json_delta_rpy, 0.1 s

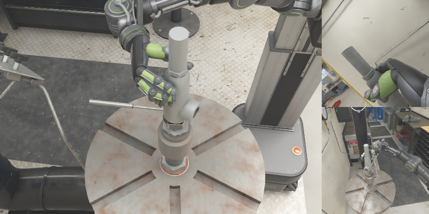R 517 -450 386, 30 95 -11, 95 -30 0, 60, tips 16 11 113, 25 87 113, 7 88 114, -11 89 112, -28 89 95. Camera 911 -417 868, -56 -9 -83, -14 99 -2

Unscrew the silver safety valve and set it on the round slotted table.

{"arm": {"rotation": {"roll": 0.0, "pitch": 0.0, "yaw": -2.2}, "grip": 0.73}}
